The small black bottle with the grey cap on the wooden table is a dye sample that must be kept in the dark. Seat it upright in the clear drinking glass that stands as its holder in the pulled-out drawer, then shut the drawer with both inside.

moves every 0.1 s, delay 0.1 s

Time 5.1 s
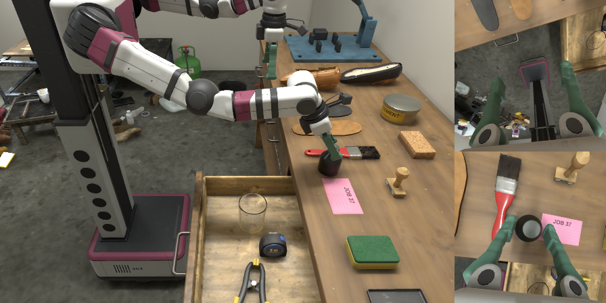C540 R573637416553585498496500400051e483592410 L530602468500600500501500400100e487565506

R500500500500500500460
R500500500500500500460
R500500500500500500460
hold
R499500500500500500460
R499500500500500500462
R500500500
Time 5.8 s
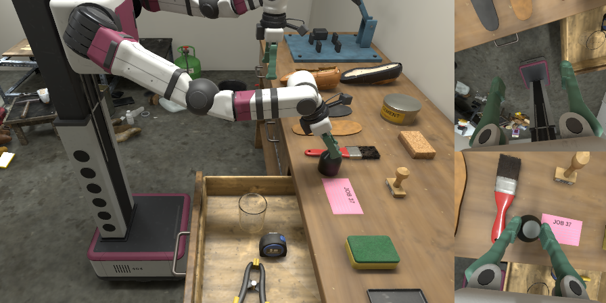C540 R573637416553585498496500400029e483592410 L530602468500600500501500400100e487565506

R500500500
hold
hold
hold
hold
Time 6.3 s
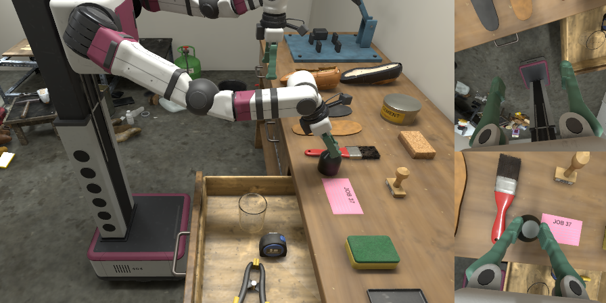C540 R573637416553585498496500400028e483592410 L530602468500600500501500400100e487565506

R500493500
R498486499
R490478496500501500500
R479475493500502500500
R465482488500503500500
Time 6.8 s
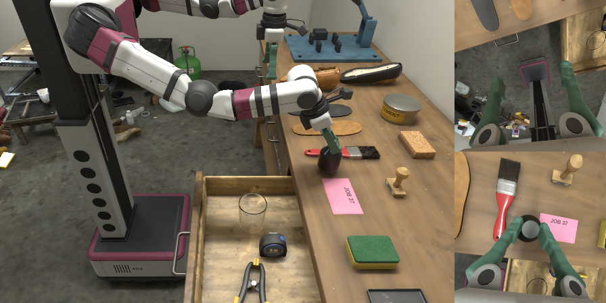C540 R571632415553585497495500400028e482593408 L530602468500600500501500400100e487565506

R454493484500504500500
R450499482500504501500
R450500482500504501500
R450500482500504501500
R449501483500505501500
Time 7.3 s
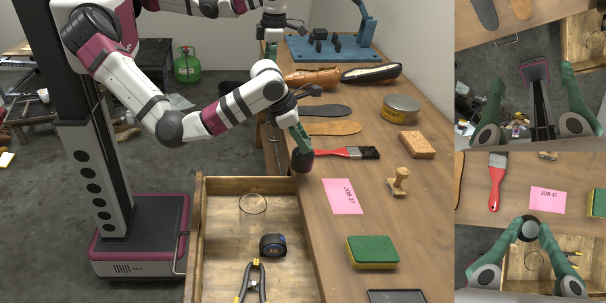C540 R547627407554584493488500401028e466605392 L530602467500600500501500400100e487565506

R450503483500505501500
R451506483501504501500
R458513485501504501500
R467521488500504501500
R479527492
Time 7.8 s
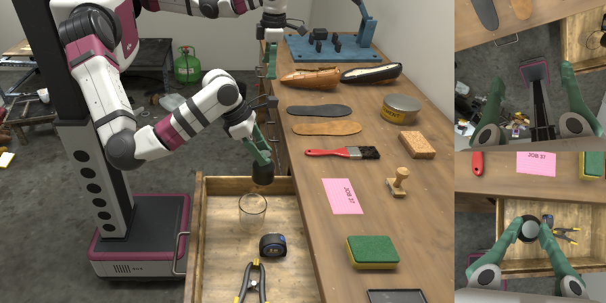C540 R521630398553584489480500402028e444605375 L530602467500600500501500400100e487565506

R488528496
R494522499
R497516499
R498509500
R499505500
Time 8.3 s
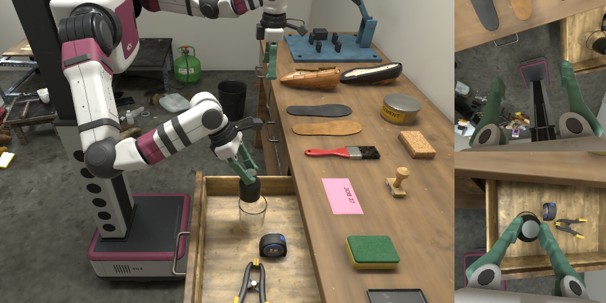C540 R515643395552585488478500402028e434610375 L530602468500600500501500400100e487565506

hold
hold
hold
R504501499
R508504498
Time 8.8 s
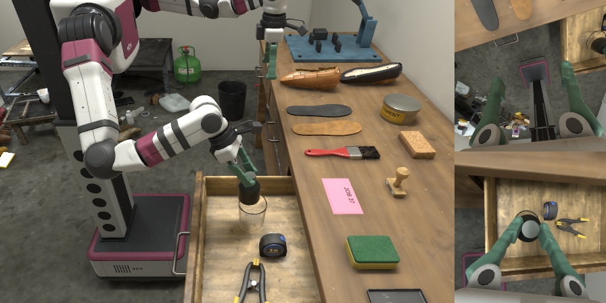C540 R515644395552585488478500402028e434610375 L530602468500600500501500400100e487565506

R507514498
R504524499
R501529500
R499530500
R499529500
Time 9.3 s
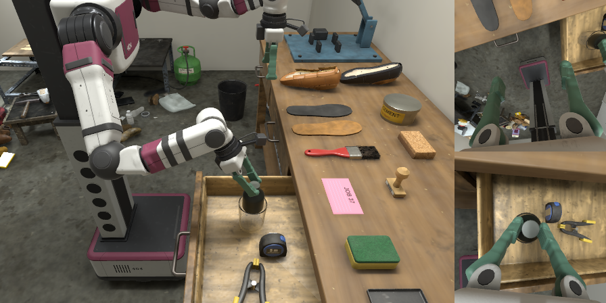C540 R518654394552585488478500402028e433616380 L530602467500600500501500400100e487565506

R499527500
R499521501
R499515501
R499510500
R500507500
